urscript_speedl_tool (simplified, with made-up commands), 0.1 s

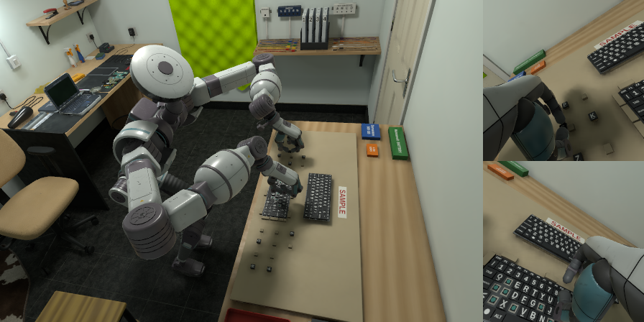R 65 918 845, -4 100 1, 94 5 -33, 5, tips 24 40 134, 26 76 135, 9 54 92. L 116 923 1110, 0 100 -1, -99 0 14, 0, tips 24 -43 133, 28 -72 136, 9 -55 79. Camera 964, -7 65 76, 99 11 0

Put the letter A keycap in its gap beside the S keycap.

right: speedl(in_tool([-0.207, 0.078, -0.001, 0.00, 0.00, 0.00]), a=5)
right: rq_move(244)
right: set_thumb([0.000, 0.000, 0.000])
right: set_index([0.000, 0.000, 0.000])
right: set_middle([0.000, 0.000, 0.000])
left: speedl(in_tool([0.174, 0.036, 0.001, 0.00, 0.00, 0.00]), a=5)
left: rq_move(255)
left: set_thumb([0.000, 0.000, 0.000])
left: set_index([0.000, 0.000, 0.000])
left: set_middle([0.000, 0.000, 0.000])
